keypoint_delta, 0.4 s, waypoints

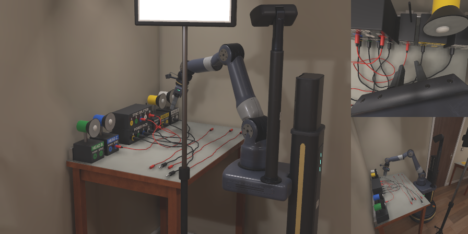R -14 618 2658, -36 93 5, 11 -2 99, 28. Base. Camera 1563, 0 25 97, 100 0 0

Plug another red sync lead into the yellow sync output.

R477488371519501472488501470
